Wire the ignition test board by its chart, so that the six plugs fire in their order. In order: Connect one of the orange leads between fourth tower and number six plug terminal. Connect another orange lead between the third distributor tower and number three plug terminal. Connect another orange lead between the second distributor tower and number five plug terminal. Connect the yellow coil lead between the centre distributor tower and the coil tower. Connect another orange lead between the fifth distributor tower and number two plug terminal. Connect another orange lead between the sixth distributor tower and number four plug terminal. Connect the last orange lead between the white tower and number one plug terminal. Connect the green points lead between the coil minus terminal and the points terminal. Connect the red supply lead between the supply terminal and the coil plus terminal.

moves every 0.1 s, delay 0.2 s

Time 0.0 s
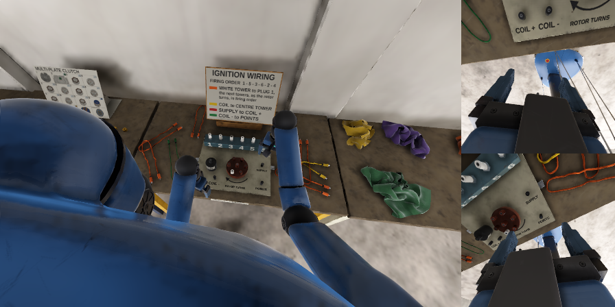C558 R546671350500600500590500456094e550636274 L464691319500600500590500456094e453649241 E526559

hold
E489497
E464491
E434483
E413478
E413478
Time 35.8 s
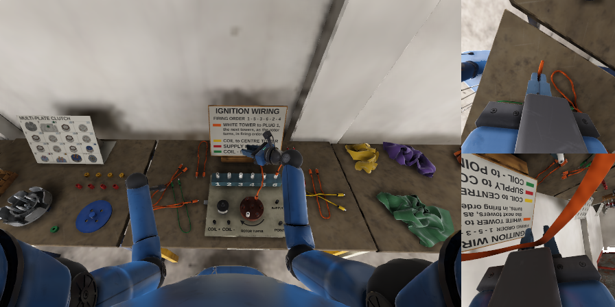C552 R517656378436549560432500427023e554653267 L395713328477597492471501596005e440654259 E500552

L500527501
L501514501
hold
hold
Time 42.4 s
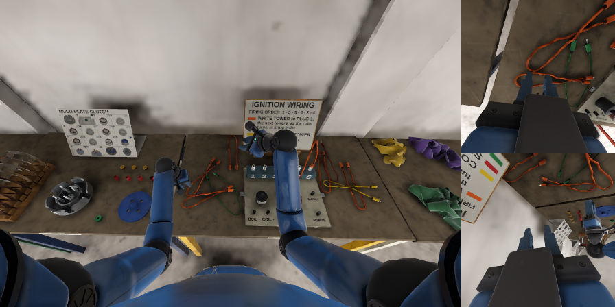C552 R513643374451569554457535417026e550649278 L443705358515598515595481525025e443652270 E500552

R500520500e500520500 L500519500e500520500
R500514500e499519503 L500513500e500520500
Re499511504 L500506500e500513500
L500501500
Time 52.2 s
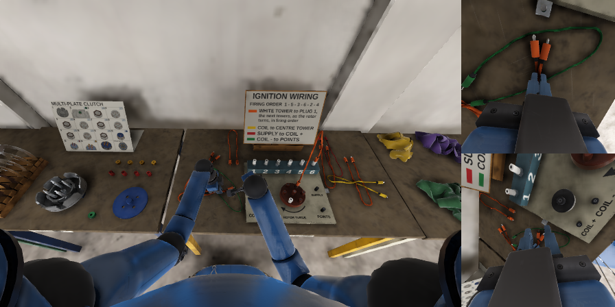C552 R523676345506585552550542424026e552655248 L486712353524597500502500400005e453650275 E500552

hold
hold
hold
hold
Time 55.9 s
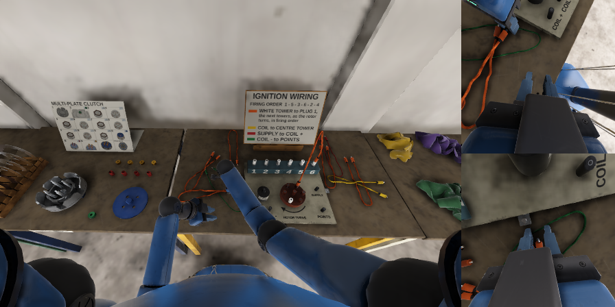C552 R508713351524597498494500400026e532644283 L481696317556581517529500404025e445654227 E500552

R484500501
R486500500
R491502500
R497505500
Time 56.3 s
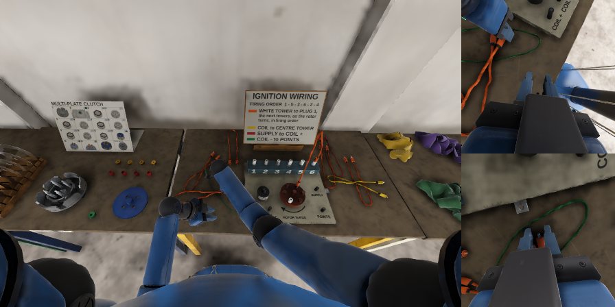C552 R501713351524597498494500400026e528642286 L481696317556581517529500404025e445654227 E500552

hold
hold
hold
R500501500500500500474
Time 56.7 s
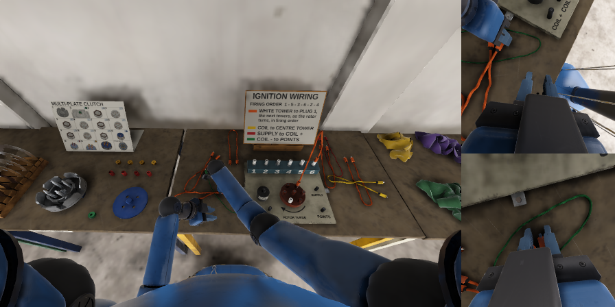C552 R499714352524597498494500400026e527640287 L481696317556581517529500404025e445654228 E500552

hold
hold
hold
hold
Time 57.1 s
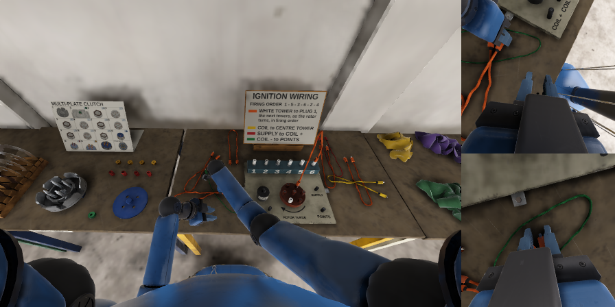C552 R499714352524597498494500400015e527640287 L481696317556581517529500404025e445654228 E500552

hold
hold
hold
hold
R501501500500500500512
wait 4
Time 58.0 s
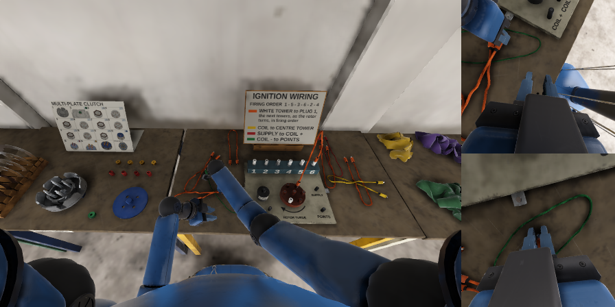C552 R499714352524597498494500400013e527641287 L481696317556581517529500404025e445654228 E500552

hold
hold
hold
R500500499
R500491499
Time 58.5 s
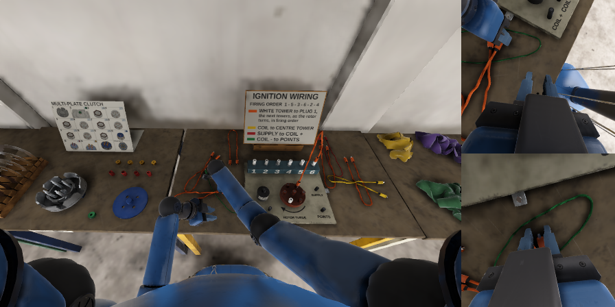C552 R499714352524597499494500400025e527640287 L481696317556581517529500404025e445654228 E500552

R501480499
R500473500
R500471500
R500474500
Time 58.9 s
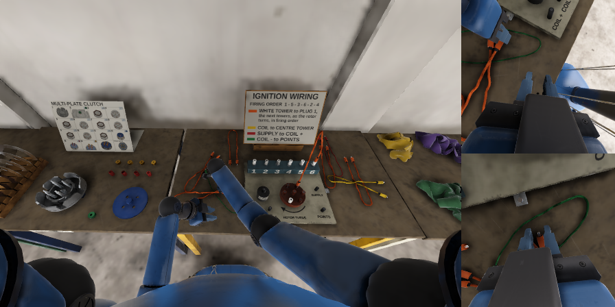C552 R499708351524597498494500400025e528642285 L481696317556581517529500404025e445654227 E500552

R501481500
R500490500
R500496500
hold
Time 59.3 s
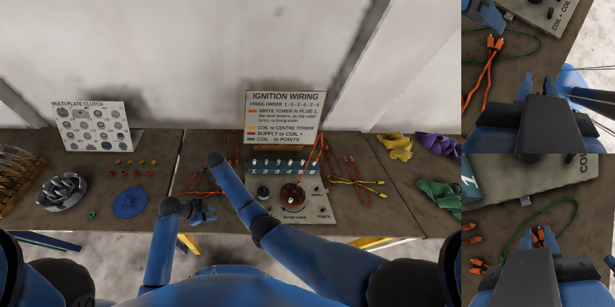C552 R499698352524597499494500400025e528642285 L481696317556581517529500404025e445654228 E500552

hold
R493509498500498502500
R487518495500496504500
R486521494500495504500
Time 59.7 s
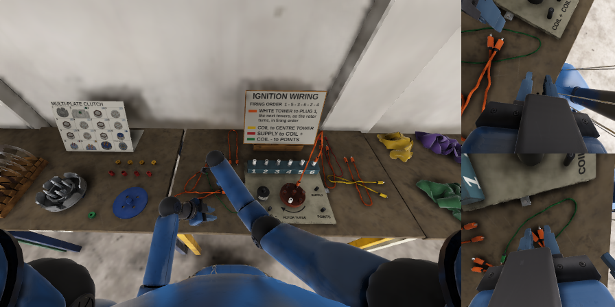C552 R499698352523597499494500400025e528642285 L481696317556581517529500404025e445654227 E500552

R488519495500496503500
R492516497500498502500
R496512499
R498508501
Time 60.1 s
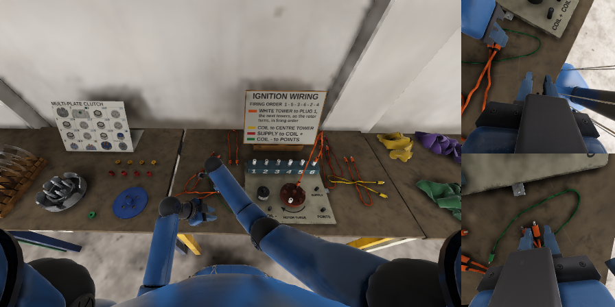C552 R494706349519598500500500400025e527642284 L481696317556581517529500404025e445654227 E500552

R499506503
R500505503
R500506503
R501508501
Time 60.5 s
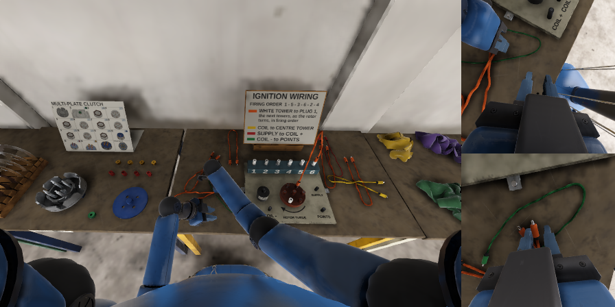C552 R492710350518598500500500400025e526641285 L481696317556581517529500404025e445654228 E500552

R501511499
R502513498
R502515497
R503515497
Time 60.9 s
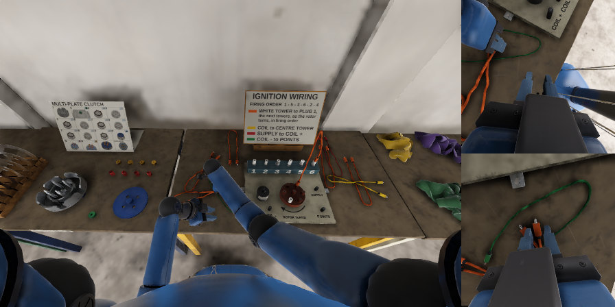C552 R491711352517598502500502400025e525641287 L481696318556581517529500404025e445654228 E500552

hold
hold
R503497498498500499500
R502479499499500500500
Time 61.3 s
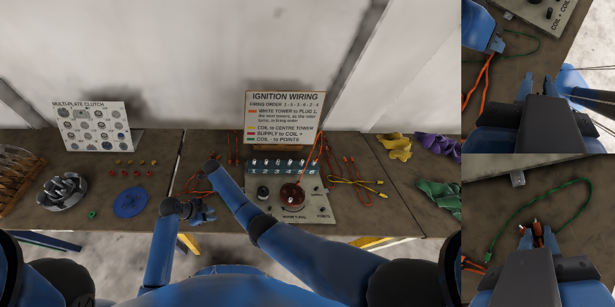C552 R491711353517599503501503400025e525641287 L481696318556581517529500404025e445654229 E500552

R500467502
R502467500500500500500
R502473499
R502481499
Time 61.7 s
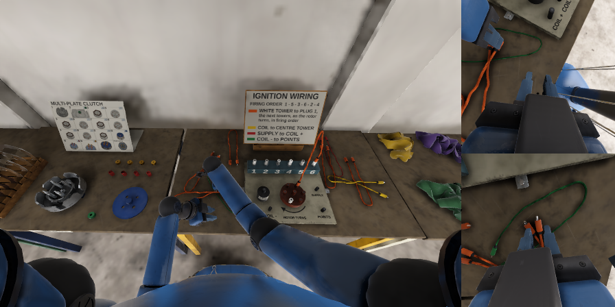C552 R492703351517599503501503400025e527642283 L481696317556581517529500404025e445654227 E500552

R501490500
hold
hold
hold
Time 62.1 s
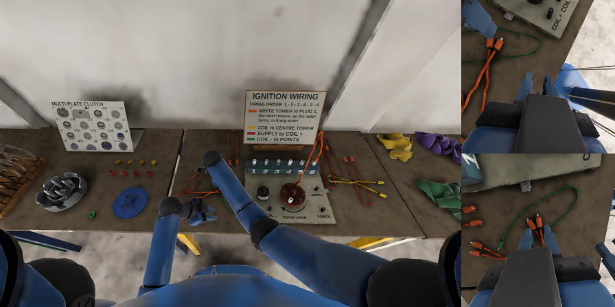C552 R492694352517599503501503400025e527642284 L481696317556581517529500404025e445654228 E500552

R507512497499500500513
R514525495
R517533494498501499500
R515533495
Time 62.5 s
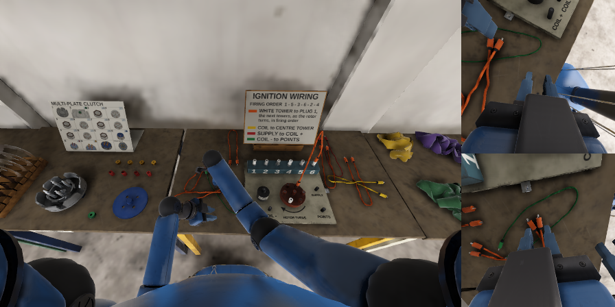C552 R493697351517599502501502400025e528642283 L481696317556581517529500404025e445654227 E500552

R509528497499500500500
R503522499
R498512501
R495503503
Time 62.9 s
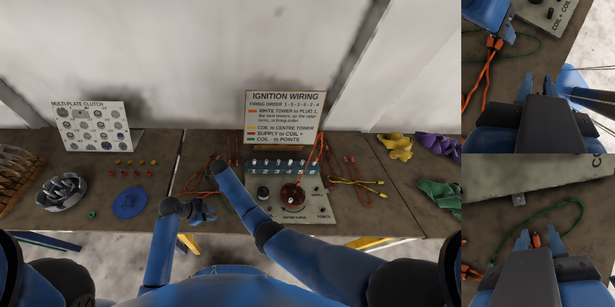C552 R499710349518598500500500400038e530644282 L481696317556581517529500404025e445654227 E500552

R494499505
R495499507
R496500508
R496499507
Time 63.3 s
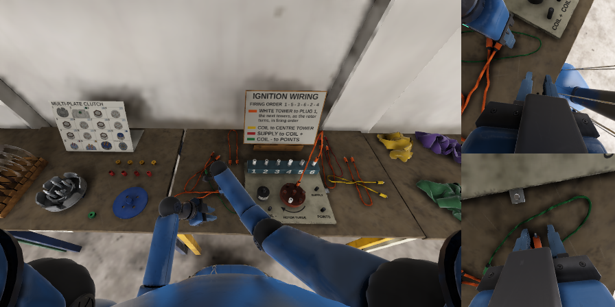C552 R498713351518598500500500400038e529642285 L481696317556581517529500404025e445654228 E500552

R497497504
R499495501
R499484499
R498475498
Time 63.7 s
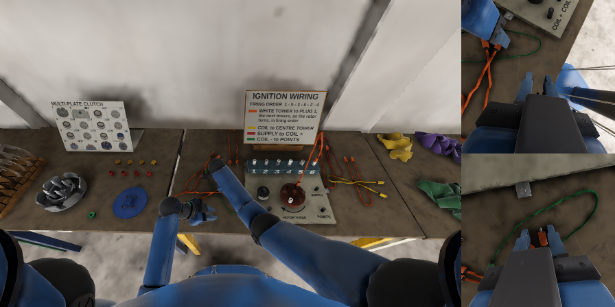C552 R496713353518598500500500400038e527641286 L481696317556581517529500404025e445654227 E500552

R495473496
R494477494
R496487496
R499496499
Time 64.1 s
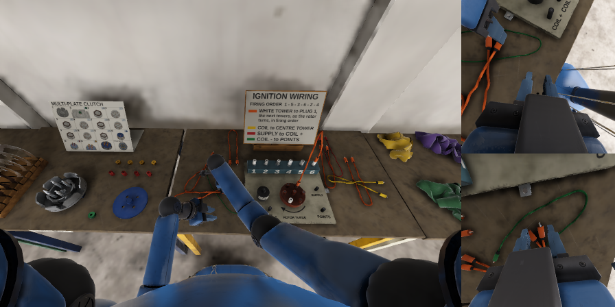C552 R494703352517598500500500400038e527642285 L481696317556581517529500404025e445654228 E500552

hold
hold
R504510499500500500487
R507520498
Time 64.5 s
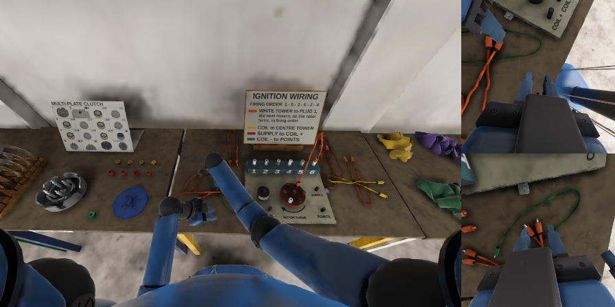C552 R494701352518598500500500400038e527642285 L481696317556581517529500404025e445654227 E500552

R507524498
R504522499500499500500
R502518499
R500513500
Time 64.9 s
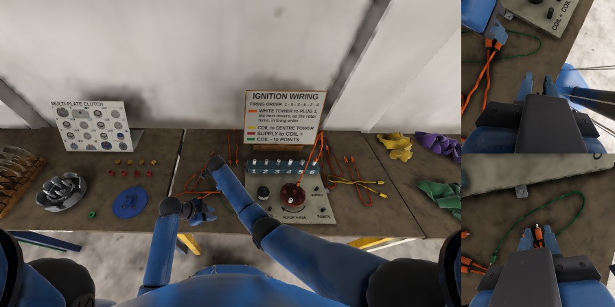C552 R496709351518598500500500400025e528642284 L481696317556581517529500404025e445654228 E500552

R500506500
hold
hold
hold
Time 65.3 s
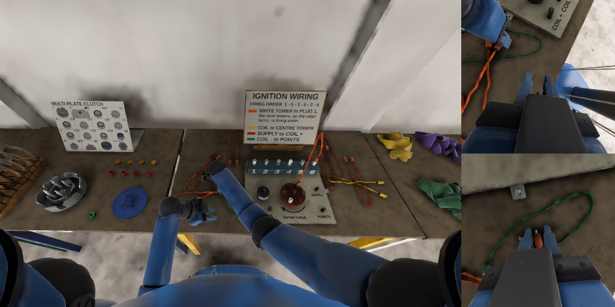C552 R497714351518598500501500400025e528642284 L481696317556581517529500404025e445654227 E500552

R500500500500500500475
hold
hold
hold
hold
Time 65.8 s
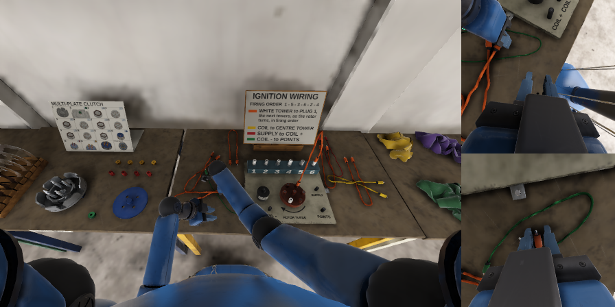C552 R497714351518598500501500400015e528642284 L481696317556581517529500404025e445654227 E500552

hold
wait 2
R499490501
R499481503501498501500
R498483512501493501500
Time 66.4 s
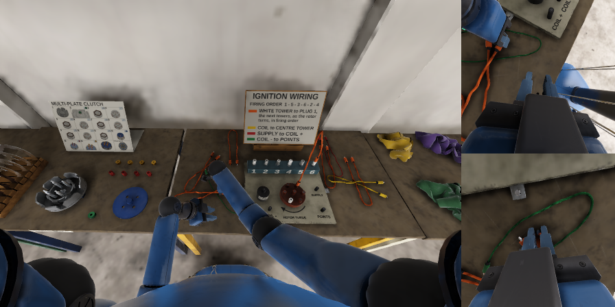C552 R497713351518598500501500400013e528642284 L481696317556581517529500404025e445654227 E500552

R497490522500488500500
R496494529500484500500
R495499530500483500500
R496506526500485500500
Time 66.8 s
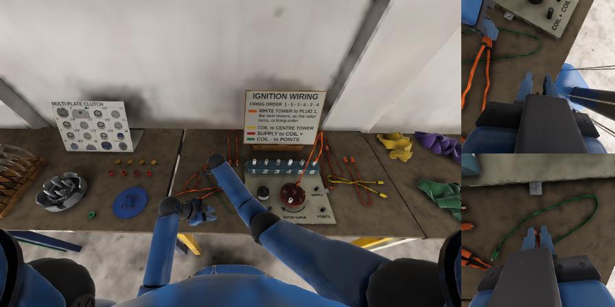C552 R495707358517599503514500401013e527640288 L481696317556581517529500404025e445654228 E500552

R497511520500488500500
R498514511501493500500
R499513503
R500508499
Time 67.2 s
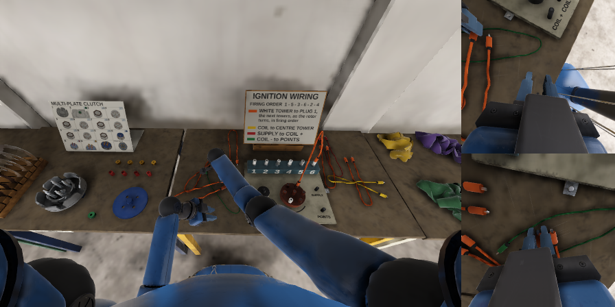C552 R494710368516599506534500406013e523632297 L481696317556581517529500404025e445654227 E500552

hold
hold
R500500500
hold
R500500500500500500512
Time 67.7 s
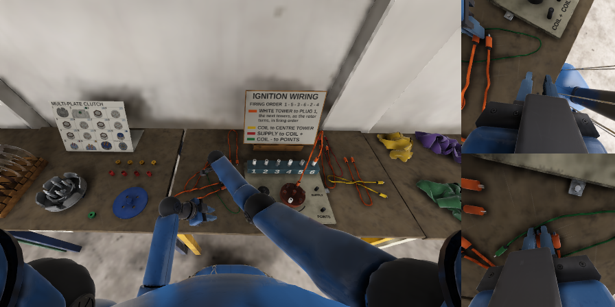C552 R494713368516598507535501406013e522630299 L481696317556581517529500404025e445654227 E500552

hold
hold
hold
hold
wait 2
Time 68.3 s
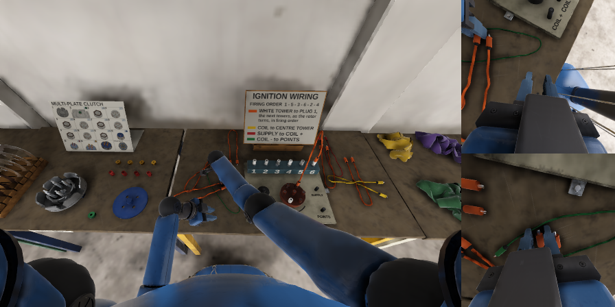C552 R494713368516598507535501406025e522630299 L481696317556581517529500404025e445654227 E500552

hold
R500498500
R500489500
R499479499
R497473498
R495471497
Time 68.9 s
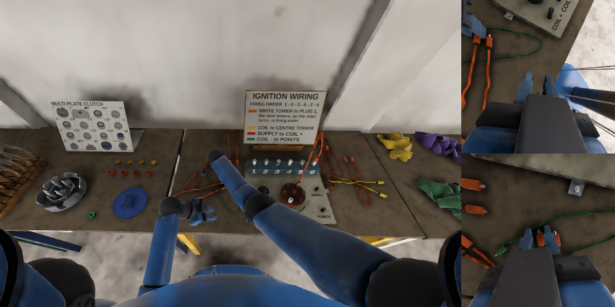C552 R494711368516598507535501406025e523631298 L481696317556581517529500404025e445654227 E500552

R495474497
R495480498
R497489499
hold
